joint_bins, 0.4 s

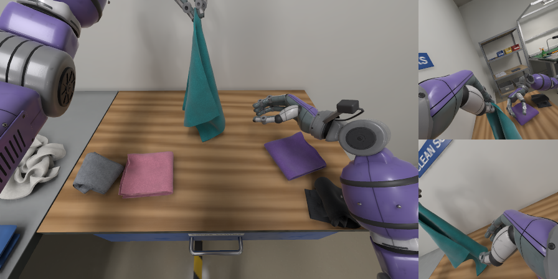R joints 37 29 2 119 64 -56 51, 526 -134 956, 18 91 -38, 98 -19 0, 34, tips 15 22 125, 21 71 126, 4 72 125, -12 72 122. L joints 115 12 -27 46 99 -99 -40, 595 26 1163, -19 -45 -87, -14 89 -42, 0, tips 15 -40 125, 21 -53 126, 5 -50 125, -13 -47 121. Torso joints 380. Base. Head 0 50. Camera 179 0 1255, 64 0 -77, 0 -100 0

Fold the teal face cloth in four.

142 126 116 117 135 123 124 77 128 130 128 128 126 128 128 126 128 128 126 128 128 128 128 128 128 128 128 0 128 128 128 128 128 128 128 128 128 128 128 128 128 128 128 128 128 128
